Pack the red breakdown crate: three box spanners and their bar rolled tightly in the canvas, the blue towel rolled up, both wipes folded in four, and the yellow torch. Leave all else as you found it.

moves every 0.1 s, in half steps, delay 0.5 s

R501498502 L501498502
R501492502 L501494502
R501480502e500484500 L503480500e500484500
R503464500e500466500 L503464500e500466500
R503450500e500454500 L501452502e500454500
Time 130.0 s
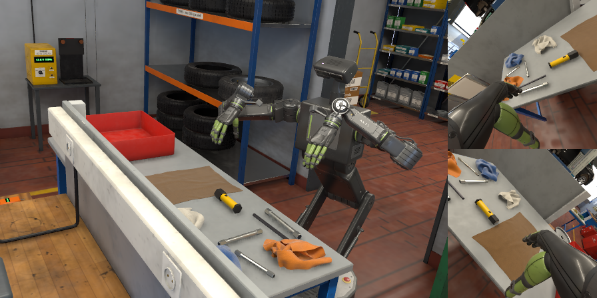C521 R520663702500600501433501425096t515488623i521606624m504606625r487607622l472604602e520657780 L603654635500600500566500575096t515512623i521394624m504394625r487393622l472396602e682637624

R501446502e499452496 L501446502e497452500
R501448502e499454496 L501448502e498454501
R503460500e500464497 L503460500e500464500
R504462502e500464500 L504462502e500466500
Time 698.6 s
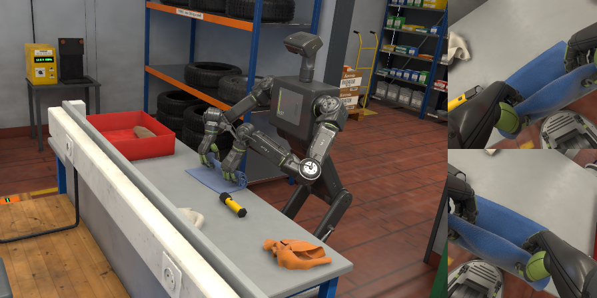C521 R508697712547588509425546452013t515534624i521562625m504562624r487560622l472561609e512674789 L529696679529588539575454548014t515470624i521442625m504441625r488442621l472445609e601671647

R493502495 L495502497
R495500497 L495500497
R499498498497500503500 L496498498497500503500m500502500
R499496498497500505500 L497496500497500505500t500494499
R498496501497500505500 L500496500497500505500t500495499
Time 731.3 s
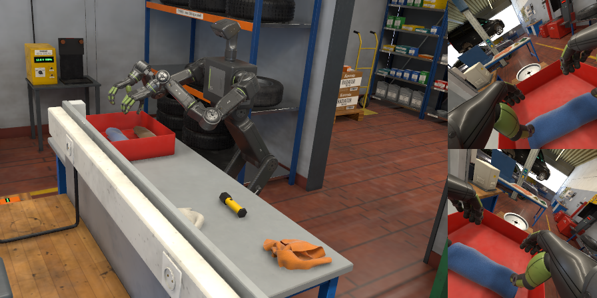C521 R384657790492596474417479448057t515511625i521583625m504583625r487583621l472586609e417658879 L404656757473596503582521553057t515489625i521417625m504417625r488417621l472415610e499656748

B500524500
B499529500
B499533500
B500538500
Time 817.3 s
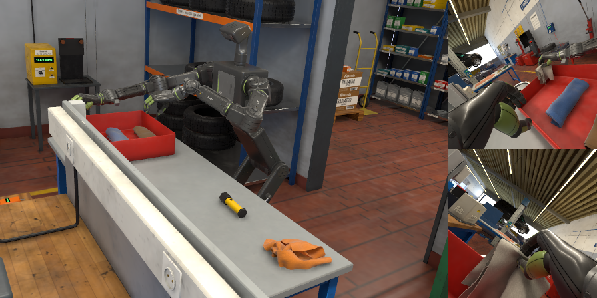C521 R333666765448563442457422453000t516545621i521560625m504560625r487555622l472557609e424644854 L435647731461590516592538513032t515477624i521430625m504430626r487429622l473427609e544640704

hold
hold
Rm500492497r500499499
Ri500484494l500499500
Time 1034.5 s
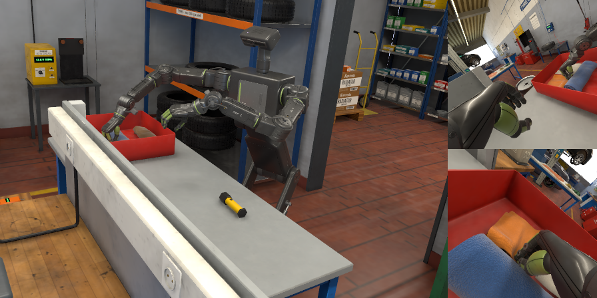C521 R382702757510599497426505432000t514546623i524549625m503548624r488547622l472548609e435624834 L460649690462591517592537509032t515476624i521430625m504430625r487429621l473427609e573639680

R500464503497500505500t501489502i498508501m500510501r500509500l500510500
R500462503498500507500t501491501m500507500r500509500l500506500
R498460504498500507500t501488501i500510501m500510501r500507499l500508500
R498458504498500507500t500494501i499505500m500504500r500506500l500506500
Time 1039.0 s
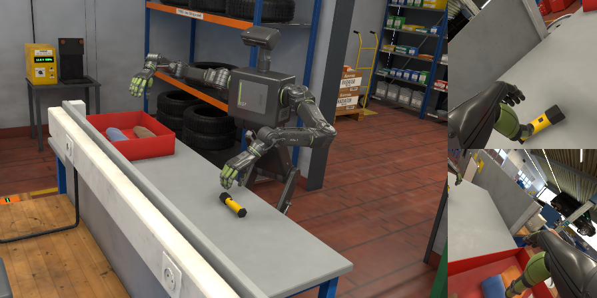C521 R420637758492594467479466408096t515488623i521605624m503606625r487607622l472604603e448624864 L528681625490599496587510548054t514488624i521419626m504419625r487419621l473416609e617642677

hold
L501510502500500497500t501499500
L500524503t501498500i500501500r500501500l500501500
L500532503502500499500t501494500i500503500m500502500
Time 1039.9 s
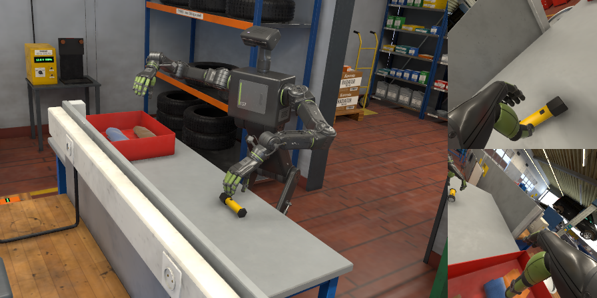C521 R422636758493594467481466408096t515488623i521605625m503607625r487607622l472604602e449625864 L530686623493600496587508549054t515487624i521419626m504419625r487419621l473417609e617644678

L500530503502500499500m500502500
L500528503500500497500
L503518503
L501504502
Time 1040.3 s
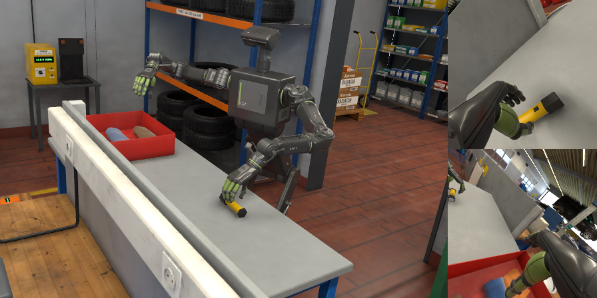C521 R422636758493594467481466408096t515488623i521605625m503607625r487607622l472604602e449625864 L530693623495600497587506549047t515483624i521422626m504421625r487420621l473419609e616646678

hold
Lr500502500l500502500
Lt500495500i500503500m500501500
Lt500498500i500502500m500502500
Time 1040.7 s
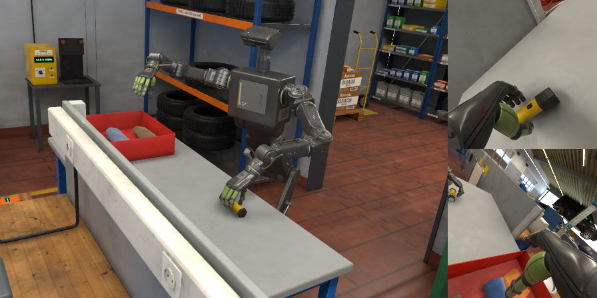C521 R422636758493594467481466408096t515488623i521605625m503607625r487607622l472604602e449625864 L530700624497600498587504549047t515484624i521423626m504422625r487422621l473420609e614649679

Lt500493499i500504499
Lt500498500i500503500m500503500r500503500l500502500
Lt500495500i500503500m500501500
Lt500501500i500499500r500502500
Lt500494499i500503499m500502499
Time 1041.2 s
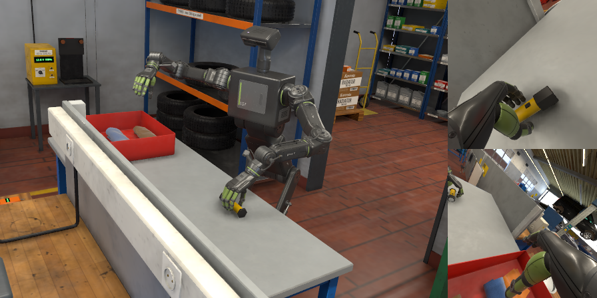C521 R422636758493594467481466408096t515488623i521605625m503607625r487607622l472604602e449625864 L530701624497600498587504549046t515484624i521423626m504423625r487423621l473421609e614649679

Lt500501500i500501500m500501500r500502500l500503500
Lt500496500i500503500m500501500
Lt501490498i500505499m500502500r500502500
Lt501482496i500509498m500505499
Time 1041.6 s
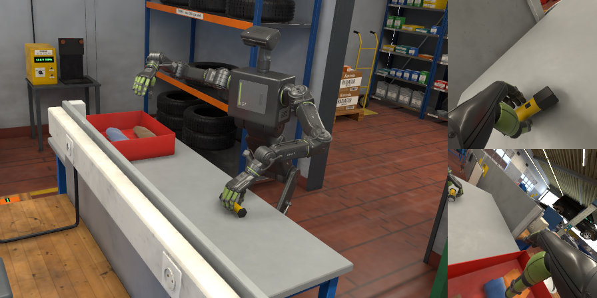C521 R422636758493594467481466408096t515488623i521605625m503607625r487607622l472604602e449625864 L530701624497600498587504549037t515479624i521427625m504426625r487426621l473424609e614649679

Lt501488497i500506499m500503499r500504500l500504500
Lt501487496i499509498m500504499r500504500
Lt501487496i499510498r500503499
Lt501484495i499512497m500505499r500503499l500503500
hold
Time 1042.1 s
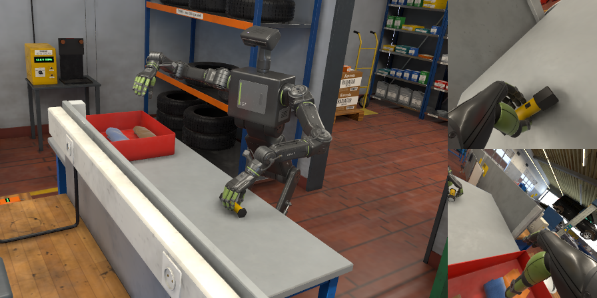C521 R422636758493594467481466408096t515488623i521605625m503607625r487607622l472604602e449625864 L530701624497600498587504549033t515476624i521429625m504427625r487428621l473426609e614649679

Li500512497r500502500l500503500
hold
Lt501483495
hold
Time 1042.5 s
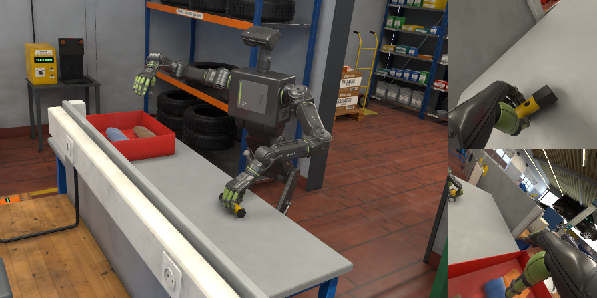C521 R422636758493594467481466408096t515488623i521605625m503607625r487607622l472604602e449625864 L530701624497600498587504549025t516470623i521431625m504430624r487430622l473430609e614649679

hold
L501484502
L501470504
L498460507e501480492
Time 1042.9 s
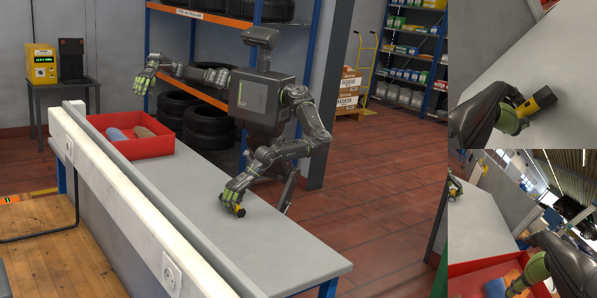C521 R422636758493594467481466408096t515488623i521605625m503607625r487607622l472604602e449625864 L530701624497600498587504549024t515471623i521432625m504431624r487431622l473433609e614649679

L493456511500498500500e502478493
L487452516500496500500
L482450525501496502500
L472446533501494502500
L468442536500492500500
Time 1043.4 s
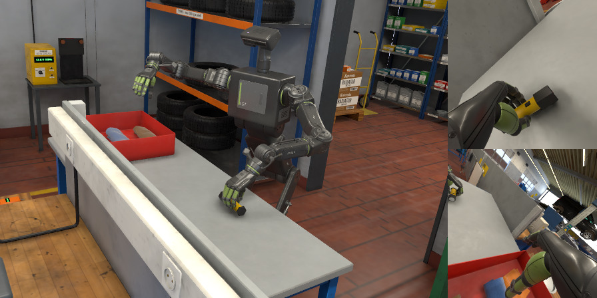C521 R422636758493594467481466408096t515488623i521605625m503607625r487607622l472604602e449625864 L530698624497600498587504549024t515470623i521432625m504431624r487431622l473433609e615648679

L464438542500492500500
L464436542500492500500
L463440543500492500500
R503498500 L461446547500490500500
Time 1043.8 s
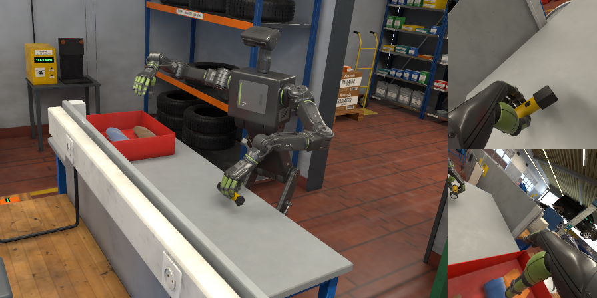C521 R422636758493594467481466408096t515488623i521605625m503607625r487607622l472604602e449625864 L527688628497600498586504551024t515470623i521432625m504431624r487431622l473433609e615644677

L458452550500490500500
L456462551500490500500e457480494
L453470556500490500500
L448476560500490500500
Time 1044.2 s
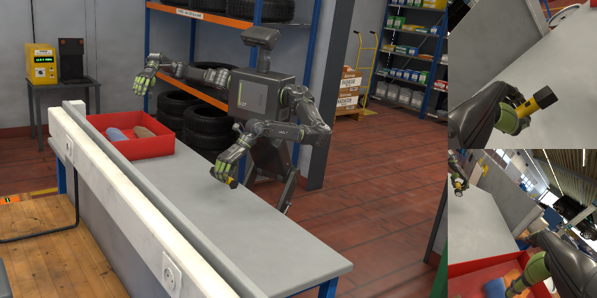C521 R422636758493594467481466408096t515488623i521605625m503607625r487607622l472604602e449625864 L519676636497600498583504556024t515470623i521432625m504431624r487431622l473433609e611640676

L445482563502488499500
L445486563500488500500
L448486563500488500500
L448486563500488500500
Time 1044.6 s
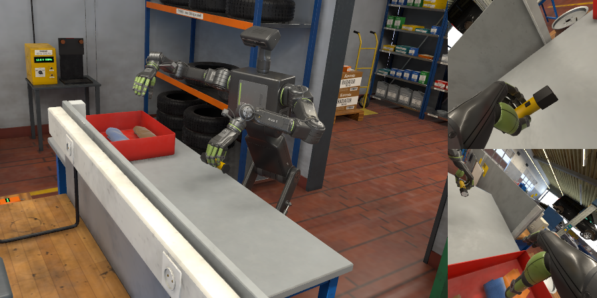C521 R422636758493594467481466408096t515488623i521605625m503607625r487607622l472604602e449625864 L509666647497600498578504563024t515470623i521432625m504431624r487431622l473433609e603637674

L448486563500488500500e429488517
L445488563501488502500e427484521
L445486563501488502500
L446488564500490500500
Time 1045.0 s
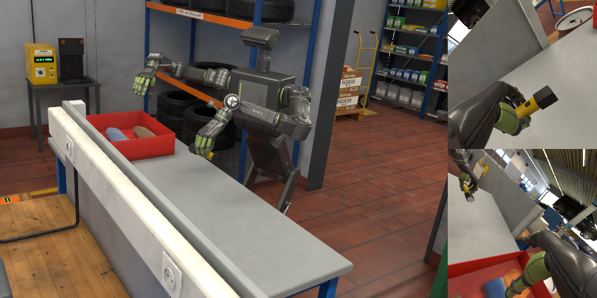C521 R422636758493594467481466408096t515488623i521605625m503607625r487607622l472604602e449625864 L497663660498600497572503569024t515470623i521432625m504431624r487431622l473433609e590635675

L448486563498490501500
L451486558498488501500
L471490537t500484495r501503499
hold
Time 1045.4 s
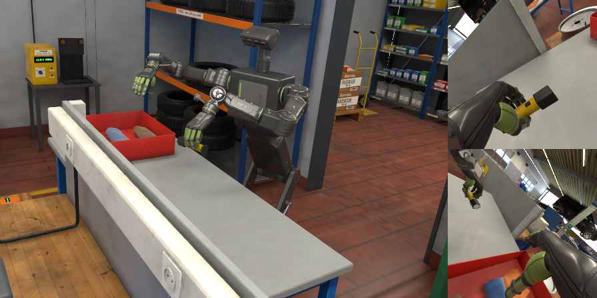C521 R422636758493594467481466408096t515488623i521605625m503607625r487607622l472604602e449625864 L484660673498600498565503576024t515470623i521432625m504431624r487431622l473433609e575633679

hold
hold
hold
hold
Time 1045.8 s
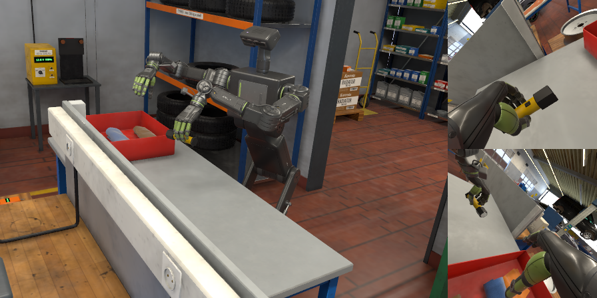C521 R422636758493594467481466408096t515488623i521605625m503607625r487607622l472604602e449625864 L472658687498600497559504581024t515470623i521432625m504431624r487431622l473433609e559630686

B499497497
B498489487
B495479473
B492468460
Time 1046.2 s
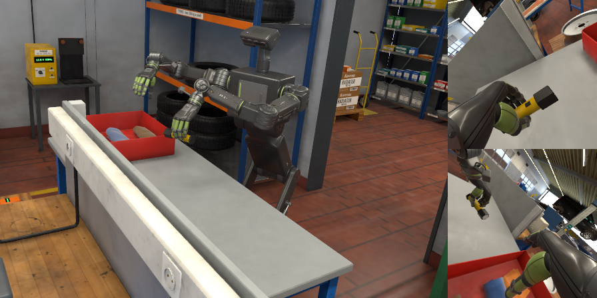C521 R422636758493594467481466408096t515488623i521605625m503607625r487607622l472604602e448625864 L471658688498600497558504581024t515471623i521432625m504431624r488431621l473433609e557630687

B490459450
B488453443
B487451439
B487451439
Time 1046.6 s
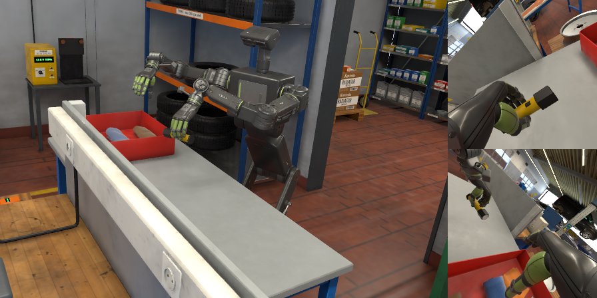C521 R421636761492594467480466408096t515488623i521605625m503607625r487607622l472604602e448625867 L469658690497600497559504581024t515471623i521432625m504431624r488431621l473433609e554630689

B488454442
B490460450
B492468460
B495478472
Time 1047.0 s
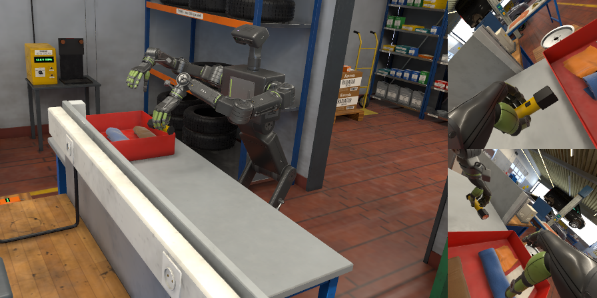C521 R406636796488594469467466412096t515488623i521605625m503607625r487607622l472604602e450625896 L443658719497600498570504571024t515471623i521432625m504431624r488431621l473433609e528630704

L505498493 B497489486
hold
hold
hold
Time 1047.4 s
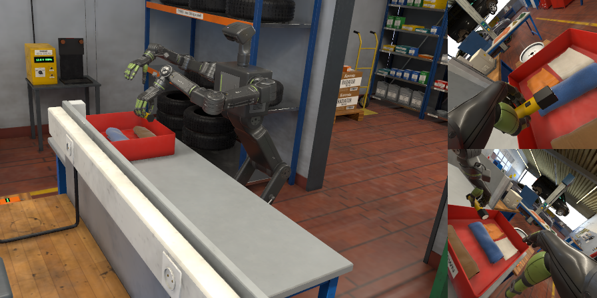C521 R396636840483594471452466419096t515488623i521605625m503607625r487607622l472604602e456625931 L419658758497600498582504558024t515471623i521432625m504431624r488431621l473433609e501630728

hold
hold
hold
hold
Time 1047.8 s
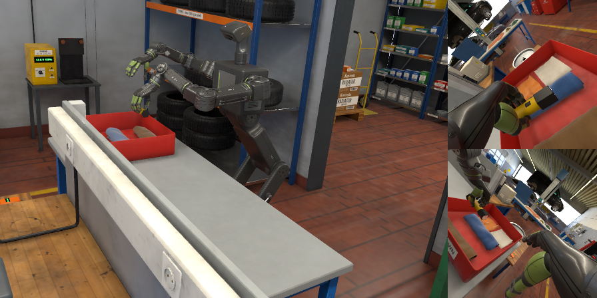C521 R395636853481594472448466422096t515488623i521605625m503607625r487607622l472604602e459624941 L414658770497600498585504553024t515471623i521432625m504431624r488431621l473433609e494630735

hold
hold
L504502499
L504524502
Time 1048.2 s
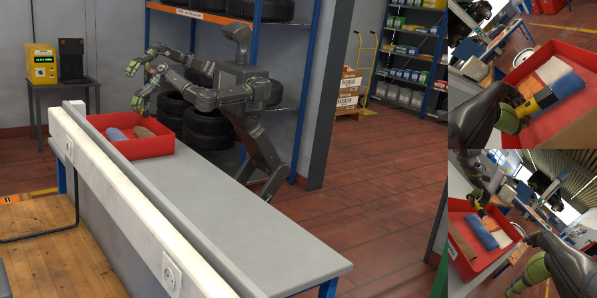C521 R395636853481594472448466422096t515488623i521605625m503607625r487607622l472604602e460625941 L414658770497600498585504553024t515471623i521432625m504431624r488431621l473433609e493630736

L504548502498500501500
R503498500 L504558502
L503560500500498503500i500512497r500501500
L504560499
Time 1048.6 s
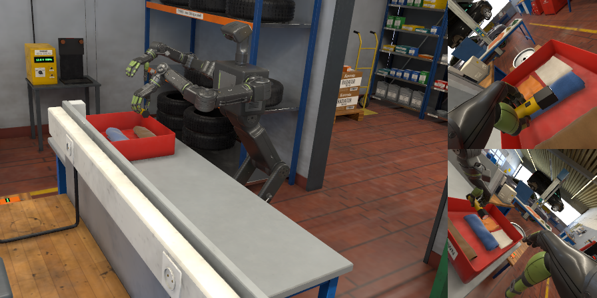C521 R395636853481594472448466422096t515488623i521605625m503607625r487607622l472604602e460625941 L414658770497600498585504553024t515471623i521432625m504431624r488431621l473433609e493630736

L506560501500500503500
L506556501e505528503
L504552502498500501500e505522503
L503546500e504520505
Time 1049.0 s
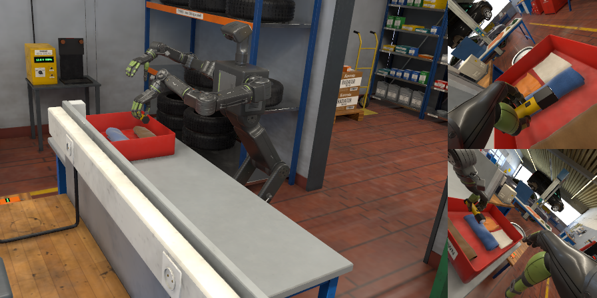C521 R395636853481594472448466422096t515488623i521605625m503607625r487607622l472604602e460625941 L414667770497600497585504553024t515471623i521432625m504431624r488431621l473433609e494635736

L503540500500498503500e504520505
L504530499
L504524499
L502516499
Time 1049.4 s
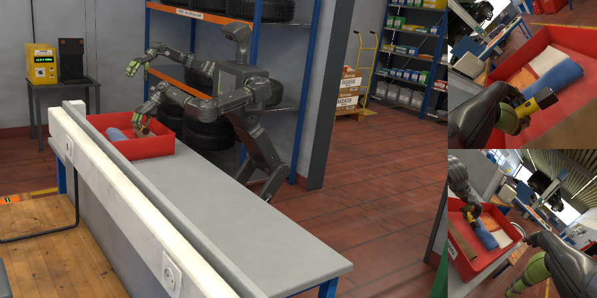C521 R395636853481594472448466422096t515488623i521605625m503607625r487607622l472604602e460625941 L414681770495600497584506554024t515471623i521432625m504431624r488430622l473433609e496643736

L503514500
L503514500
L503516500
L503514500
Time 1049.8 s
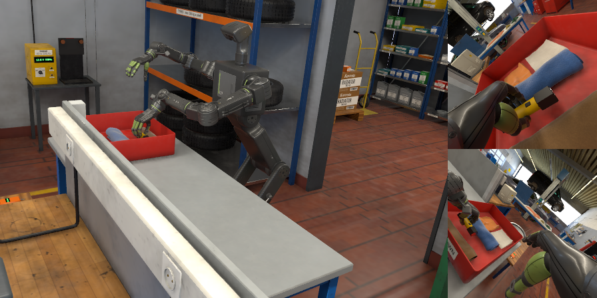C521 R395636853481594472448466422096t515488623i521605625m503607625r487607622l472604602e460625941 L414691770494600496583507555024t515471623i521432625m504431624r488430622l473433609e497647736

L503514500
L504514499t502484495r500502499
L504514499
L502506499
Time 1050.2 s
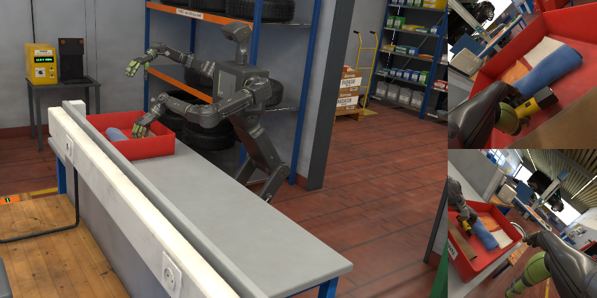C521 R395636853481594472448466422096t515488623i521605625m503607625r487607622l472604602e460625941 L414694770494600496583507555024t515471623i521432625m504431624r488430622l473433609e498650737

L502500499
hold
hold
hold
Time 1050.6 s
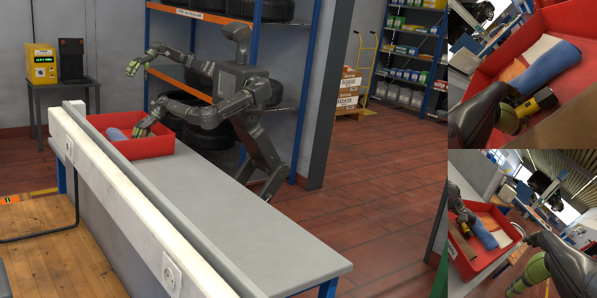C521 R395636853481594472448466422096t515488623i521605625m503607625r487607622l472604602e460625941 L414699770494600496584507555024t515471623i521432625m504431624r488430621l473433609e498652737

hold
L503498500t500488497i499509498m500502500r500501500
Lt500491498i499508498m500501500
Lt500495499i500504499r500501500
Lt501500500i501500500m500501500r500501500
Lt500502500i501498500m500498500r500498500l500498500
Lt500501500i500499500
